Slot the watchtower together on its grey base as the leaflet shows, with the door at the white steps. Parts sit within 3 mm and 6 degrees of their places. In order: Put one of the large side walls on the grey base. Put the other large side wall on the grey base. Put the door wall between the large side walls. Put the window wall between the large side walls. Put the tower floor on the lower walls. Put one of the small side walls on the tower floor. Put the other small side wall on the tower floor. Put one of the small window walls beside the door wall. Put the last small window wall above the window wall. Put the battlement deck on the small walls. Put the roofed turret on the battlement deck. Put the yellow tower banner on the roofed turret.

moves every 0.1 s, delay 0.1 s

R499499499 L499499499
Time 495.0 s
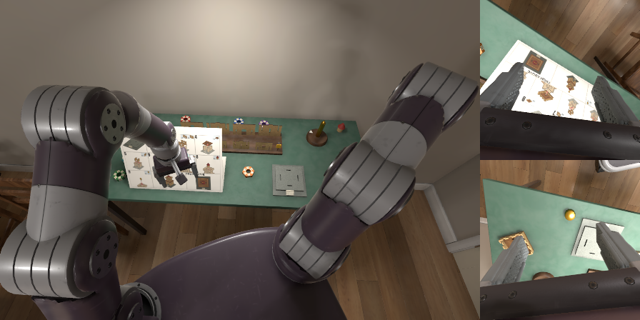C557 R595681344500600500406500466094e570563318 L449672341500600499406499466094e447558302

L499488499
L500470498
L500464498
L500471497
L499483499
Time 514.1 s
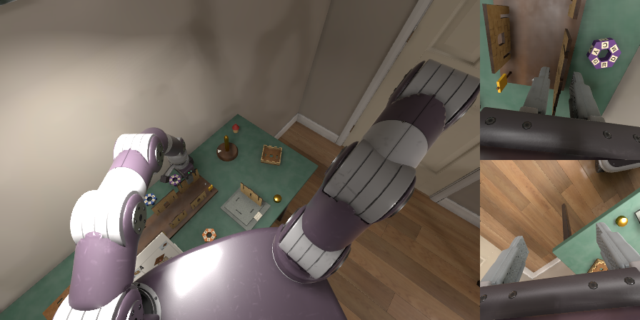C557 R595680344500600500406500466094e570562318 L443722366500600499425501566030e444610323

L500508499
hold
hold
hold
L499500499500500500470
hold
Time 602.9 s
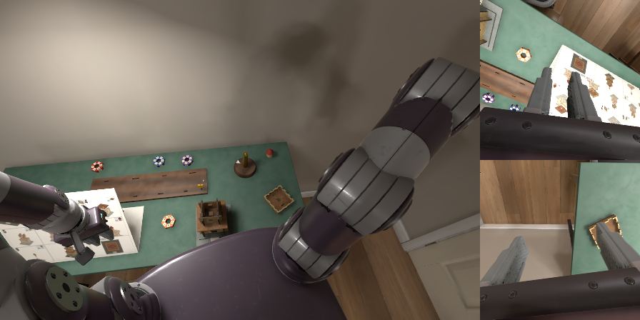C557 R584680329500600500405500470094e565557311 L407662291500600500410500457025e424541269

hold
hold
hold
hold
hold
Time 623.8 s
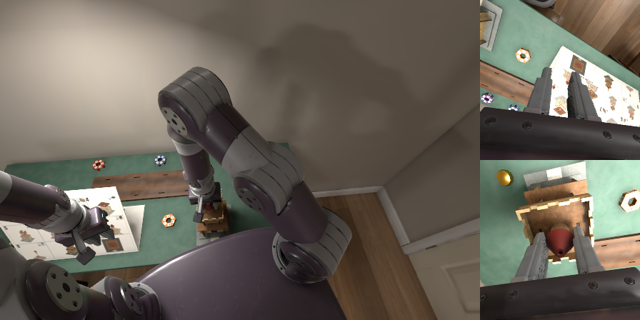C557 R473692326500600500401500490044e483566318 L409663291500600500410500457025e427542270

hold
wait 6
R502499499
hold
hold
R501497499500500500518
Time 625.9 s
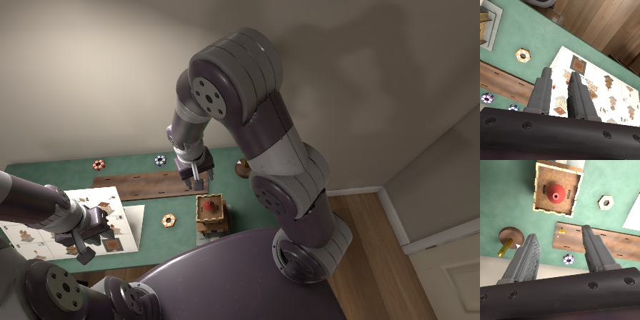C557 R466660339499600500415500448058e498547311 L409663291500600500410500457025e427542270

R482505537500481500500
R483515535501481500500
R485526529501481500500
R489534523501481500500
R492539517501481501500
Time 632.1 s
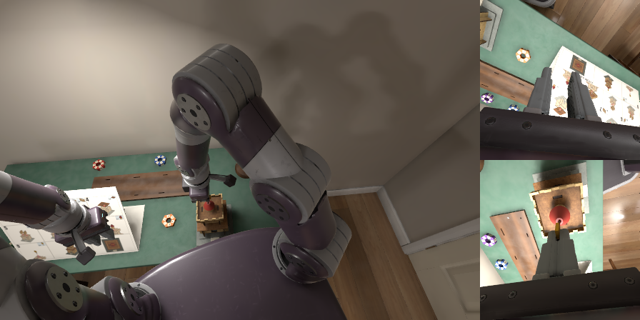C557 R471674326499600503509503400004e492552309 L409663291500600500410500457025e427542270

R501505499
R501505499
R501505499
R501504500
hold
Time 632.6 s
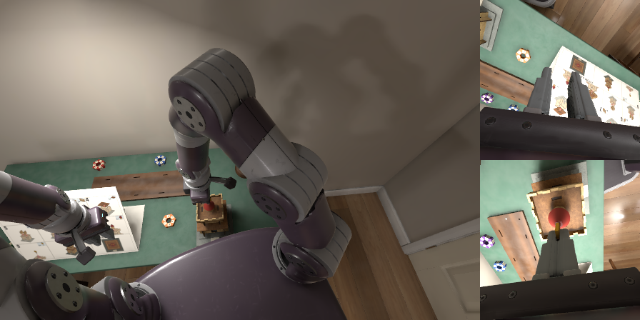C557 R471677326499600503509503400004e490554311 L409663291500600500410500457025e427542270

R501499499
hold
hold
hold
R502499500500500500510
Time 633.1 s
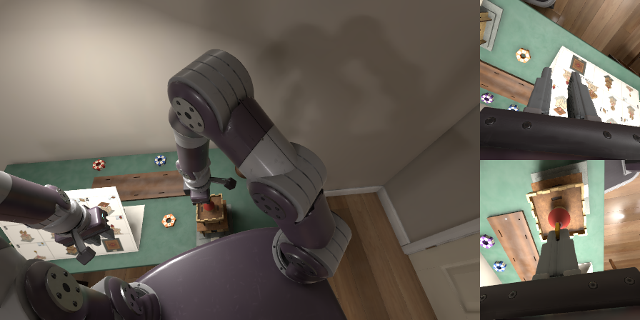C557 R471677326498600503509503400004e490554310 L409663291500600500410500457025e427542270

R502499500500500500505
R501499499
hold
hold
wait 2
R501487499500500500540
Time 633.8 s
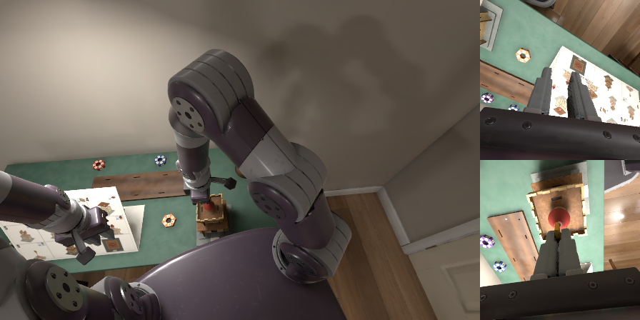C557 R471677326499600503509503400007e491554310 L409663291500600500410500457025e427542270

R503473499500500500540
R511463496499500500540
R520459493497500499540
R526457491497500499540
R529460490499500499515
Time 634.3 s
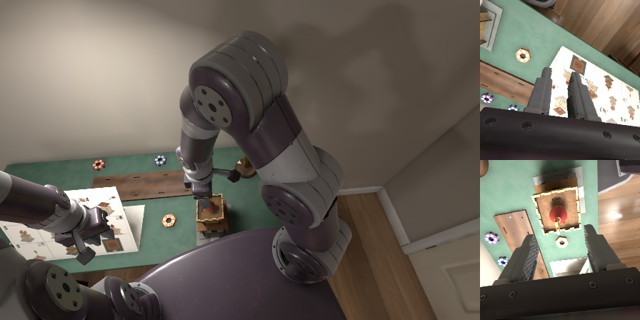C557 R476661324499600501510501400089e506541301 L409663291500600500410500457025e427542270

R529464491
R528470491e537486473
R522481493
R516492495
R509498497
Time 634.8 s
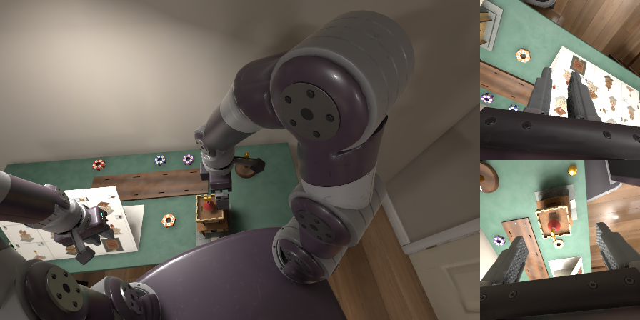C557 R488645320499600501510501400094e522533290 L408662291500600500410500457025e427541269

hold
hold
hold
hold
hold
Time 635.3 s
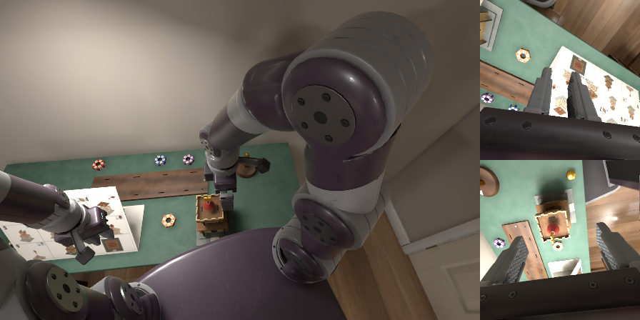C557 R490645320500600500510500400094e522533290 L409662291500600500410500457025e427541269

hold
hold
hold
hold
hold
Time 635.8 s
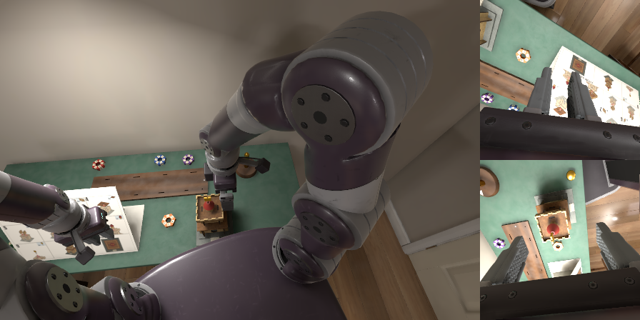C557 R490645320500600500510500400094e522533290 L409662291500600500410500457025e427541269

hold
hold
hold
hold
hold
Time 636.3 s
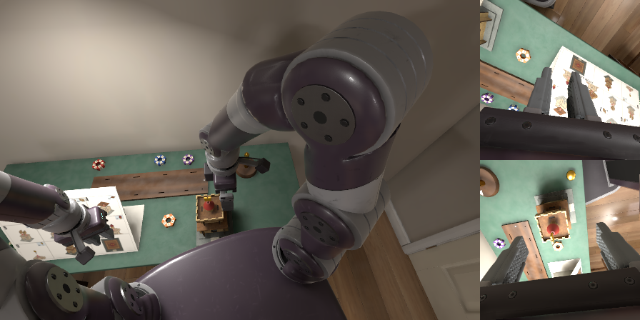C557 R490645320500600500510500400094e522533290 L409662291500600500410500457025e427541269

done
